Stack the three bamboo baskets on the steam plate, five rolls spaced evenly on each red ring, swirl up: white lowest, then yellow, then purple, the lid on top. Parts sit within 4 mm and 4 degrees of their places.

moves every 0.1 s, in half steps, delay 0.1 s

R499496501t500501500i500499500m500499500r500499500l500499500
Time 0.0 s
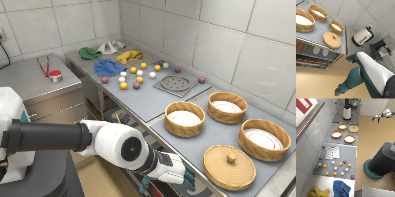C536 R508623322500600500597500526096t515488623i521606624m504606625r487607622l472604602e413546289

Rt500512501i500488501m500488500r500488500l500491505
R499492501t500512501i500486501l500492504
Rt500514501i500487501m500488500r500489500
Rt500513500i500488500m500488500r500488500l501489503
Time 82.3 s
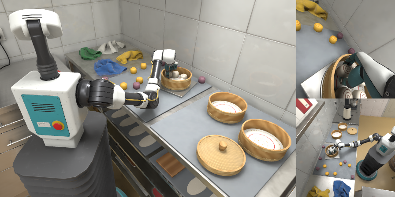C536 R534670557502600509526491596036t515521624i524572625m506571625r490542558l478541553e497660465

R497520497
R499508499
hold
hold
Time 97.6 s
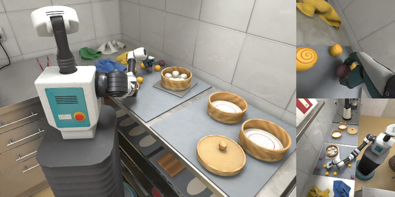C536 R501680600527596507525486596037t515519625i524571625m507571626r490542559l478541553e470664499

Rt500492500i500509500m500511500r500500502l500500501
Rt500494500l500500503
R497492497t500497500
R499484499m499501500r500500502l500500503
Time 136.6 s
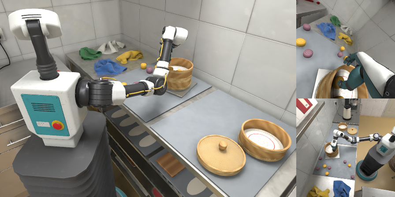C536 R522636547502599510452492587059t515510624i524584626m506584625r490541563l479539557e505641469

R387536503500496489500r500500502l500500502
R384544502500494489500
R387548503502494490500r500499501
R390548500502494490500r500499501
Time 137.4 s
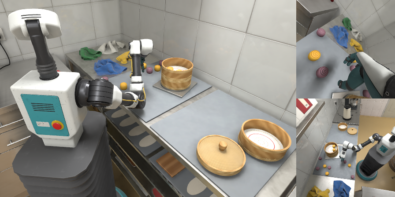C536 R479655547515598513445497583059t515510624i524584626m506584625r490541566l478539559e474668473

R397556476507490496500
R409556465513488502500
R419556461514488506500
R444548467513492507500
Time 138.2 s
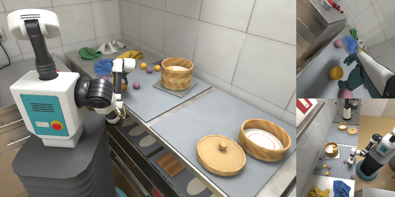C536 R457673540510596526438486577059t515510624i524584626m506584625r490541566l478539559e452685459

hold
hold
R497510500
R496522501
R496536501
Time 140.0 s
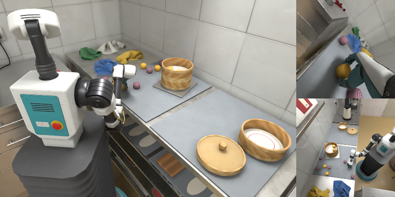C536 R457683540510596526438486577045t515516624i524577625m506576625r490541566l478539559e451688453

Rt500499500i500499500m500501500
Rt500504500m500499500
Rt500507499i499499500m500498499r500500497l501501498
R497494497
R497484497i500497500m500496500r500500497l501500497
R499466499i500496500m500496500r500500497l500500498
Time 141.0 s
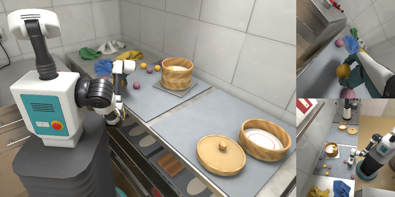C536 R457673541510596526438486577042t515518624i524575626m506575626r490540561l479540555e451685459

R513416507499512499500
R529424508499512499500t500507499i500497499m500496499
R552432508499514499500
R570438510499516499500
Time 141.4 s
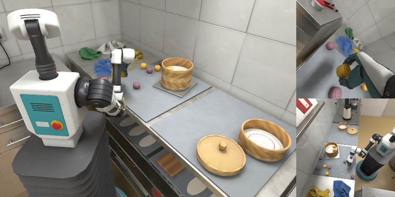C536 R461656542513596524444488582040t515519624i524574625m507574625r490541559l478541553e456674472

R587442511500518500500
R600446510500518500500
R609452507501518499500
R613460506501518499500
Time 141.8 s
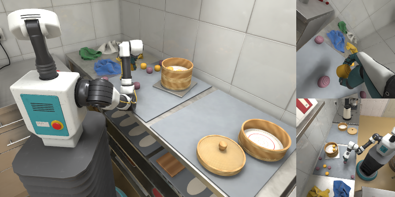C536 R479645545516596521454488588039t515519624i524574625m507573625r490541559l478541553e477666474

R613464506500518500500
R616464506500520500500
R616466506503520500500
R616466506501518499500
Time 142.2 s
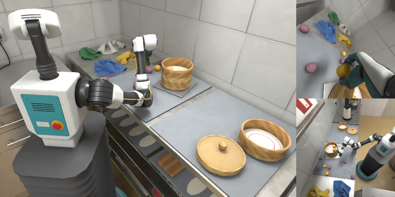C536 R502639546519596519466488593039t515519624i524574625m507573625r490541559l478541553e495657469

R617466505501518499500
R616466506501518499500
R617468505503518500500
R614470505501518499500
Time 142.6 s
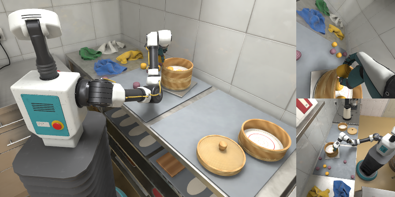C536 R526633547521596517477488597038t515520624i524574625m507573625r490541559l478541553e504647468

R614476505501518499500
R609484504501518499500
R598496504501516499500
R583506504501512499500
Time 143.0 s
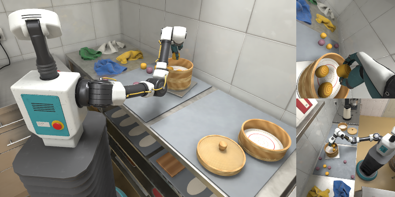C536 R548630548522596515489487599038t515520624i524574625m507573625r490541559l478541553e507637469

R562522502501508499500
R542534501500506497500
R521538499500504497500
R507534499
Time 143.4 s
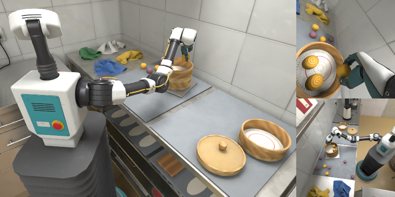C536 R560635549523596514495487599038t515520624i524573625m507573625r490541559l478541553e509635469

R499520499
hold
hold
hold
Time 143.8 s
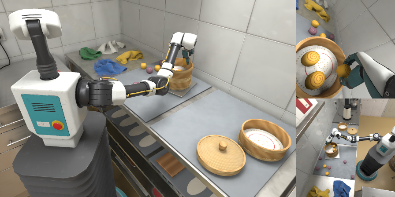C536 R561639549524596514495487599038t515520624i524573625m507573625r490541559l478541553e509637467

R496508496
R497522494
R497544494
R496554496
R496558496
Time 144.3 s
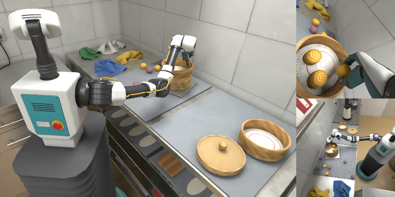C536 R561645549524596514495487599038t515520624i524573625m507573625r490541559l478541553e510642464

R497546497
R497530497t501505499i500497500
R496518498
R497508497
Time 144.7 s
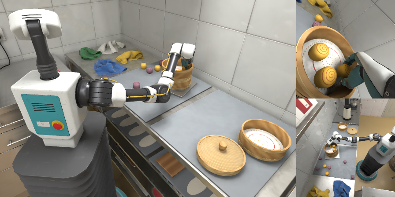C536 R561654549524596514495487599037t515520624i524573625m507573625r490541559l478541553e510646461

hold
R497496497
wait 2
R496498498t500503500i500499500m500498500
Rt500499500i500501500m500500501
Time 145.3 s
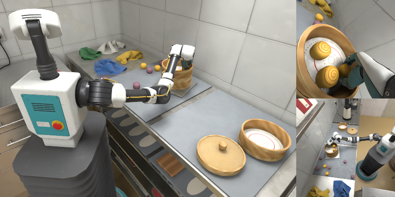C536 R561656549524596514495487599037t516520624i524573625m507573625r490541559l478541553e510646460

R497498497t500498500i500502500m500502500
R497498497t500496500i500504500m500505500
Rt500493500i500507500m500508499r500500502l500500502
R497496497t500495500m500506500r500499504l500500503
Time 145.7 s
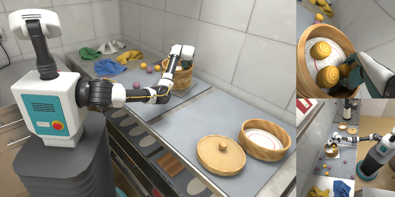C536 R561656549524596514495487599046t515516624i524577625m507578625r490541559l478541554e510647460

R497492497r500499504l500500503
R497486497t500499500r500499504
R497476497r500500502l500500502
R496466498r500500502
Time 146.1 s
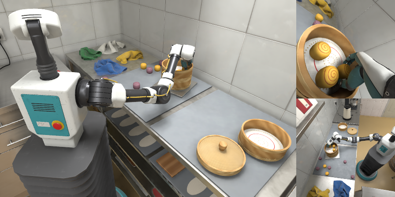C536 R561655549524596514495487599052t515513624i524581625m507581625r490540564l478540557e510646460

R494452500501502501500r500500502
R490440504500504503500
R475430518500510506500l501499501
R455428534498516510500l501499502
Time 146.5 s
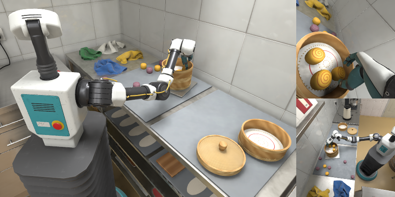C536 R560644550522597514498487599053t515513624i524581625m507581625r490540566l478540558e509641466

R441432548500520511500l501499501
R436438552500520511500
R442454547500518511500
R451472535500514508500
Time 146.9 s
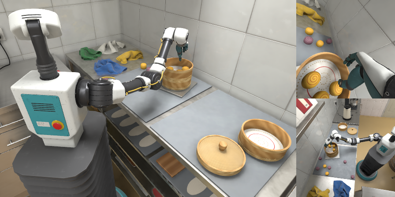C536 R548633560516598511512487598053t515513624i524581625m507581625r490540566l479539559e498632479

R470494520500508506500
R484508509
R493508501500502500500
hold
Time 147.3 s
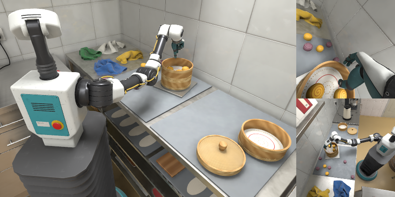C536 R544634563513599510516488598053t515513624i524581625m507581625r490540566l479539559e495632482

hold
hold
hold
B502501500
B509504500
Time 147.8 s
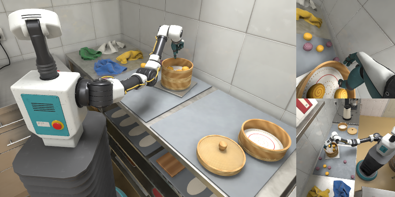C536 R544634563514599510516488598053t515513624i524581625m507581625r490540566l479539559e495632482

B520507501
R494498506500500500500 B530511501
B537514501
B540516501
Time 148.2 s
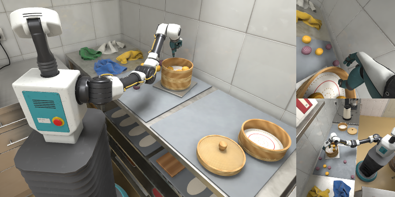C536 R541634574513599510516488598053t515513624i524581625m507581625r490540566l479539559e491632493

B541515502
B537514502
B532512501
B523509500
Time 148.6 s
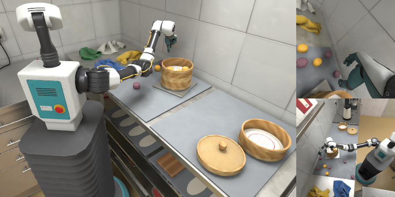C536 R535635592514599510516488598053t515513624i524581625m507581625r490540566l479539559e487632509

B513504500
hold
hold
hold
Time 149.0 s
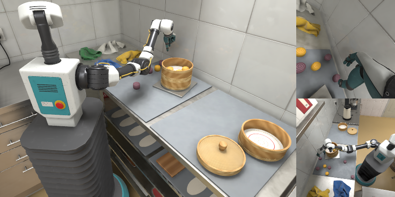C536 R535634595514599510516488598053t515513624i524581625m507581625r490540566l479539559e486632512

hold
hold
hold
hold
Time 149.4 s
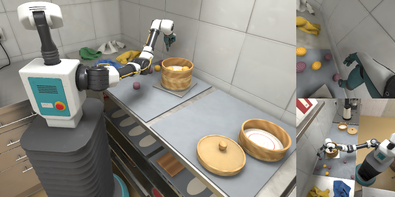C536 R534634595513599510516488598053t515513624i524581625m507581625r490540566l479539559e486632513

hold
hold
hold
hold
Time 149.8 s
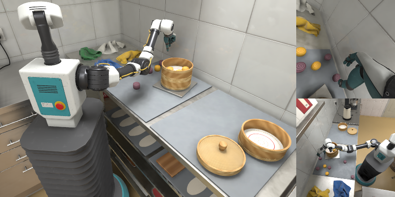C536 R534634595514599510516488598053t515513624i524581625m507581625r490540566l479539559e486632513

R491506503
R486518508500502500500
R476538515500506503500
R468554522500508506500
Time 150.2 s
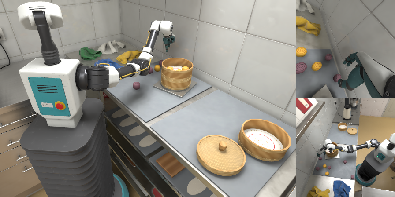C536 R533638597513599510517488598053t515513624i524581625m507581625r490540566l479539559e484635513

R461572529500512508500
R457580533500514508500
R454588536500516508500
R455586534500514508500
